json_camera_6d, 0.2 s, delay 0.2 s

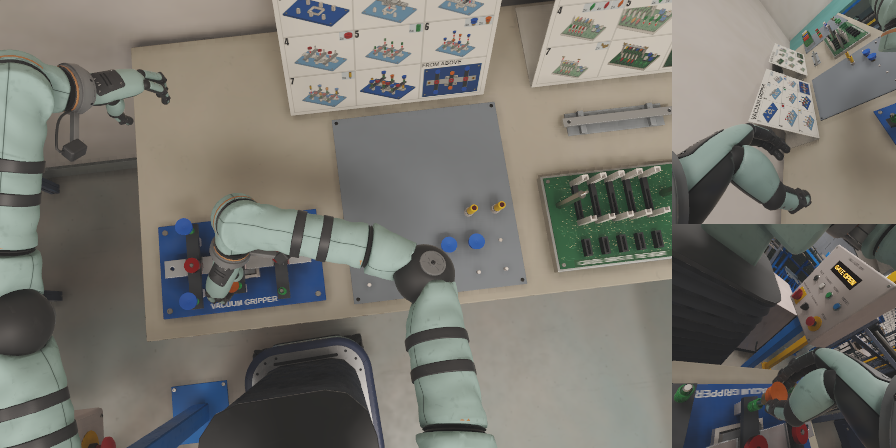R -190 111 924, 0 17 99, -59 79 -13, 16, tips 13 24 104, 20 53 105, 6 52 105. L -297 -181 789, 0 17 99, -79 61 -10, 50, tips 13 -8 105, 20 -71 106, 5 -71 106. Base. Camera 1042, 0 -17 -99
{"right": {"position": [-0.190, 0.111, 0.924], "rotation": [0.805, 0.585, -0.101, -0.593, 0.794, -0.131], "gripper": 0.016, "thumb": [0.013, 0.024, 0.104], "index": [0.020, 0.053, 0.105], "middle": [0.006, 0.052, 0.105]}, "left": {"position": [-0.297, -0.181, 0.789], "rotation": [0.618, 0.775, -0.133, -0.787, 0.610, -0.099], "gripper": 0.050, "thumb": [0.013, -0.008, 0.105], "index": [0.020, -0.071, 0.106], "middle": [0.005, -0.071, 0.106]}, "base": [0.000, 0.000, 0.000]}

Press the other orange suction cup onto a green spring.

{"right": {"position": [-0.190, 0.111, 0.936], "rotation": [0.807, 0.581, -0.102, -0.590, 0.797, -0.132], "gripper": 0.001, "thumb": [0.016, 0.052, 0.092], "index": [0.018, 0.038, 0.100], "middle": [0.005, 0.038, 0.098]}, "left": {"position": [-0.297, -0.181, 0.789], "rotation": [0.618, 0.775, -0.132, -0.786, 0.610, -0.100], "gripper": 0.050, "thumb": [0.013, -0.008, 0.105], "index": [0.020, -0.071, 0.105], "middle": [0.005, -0.071, 0.106]}, "base": [0.000, 0.000, 0.000]}
